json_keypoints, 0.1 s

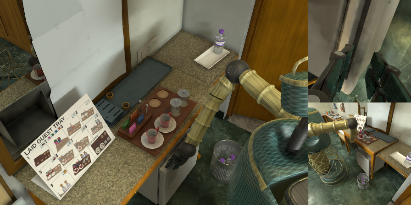R 530 224 521, 28 21 -93, -75 -56 -36, 32. Base. Camera -419 646 2178, 64 -21 -74, -30 -95 0
{"arm": {"points": [495.9, 198.6, 633.0, 549.3, 238.8, 530.0, 510.6, 209.6, 511.6]}, "base": [0.0, 0.0, 0.000]}

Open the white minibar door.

{"arm": {"points": [498.2, 199.8, 621.7, 551.9, 240.1, 518.9, 513.3, 210.9, 500.4]}}
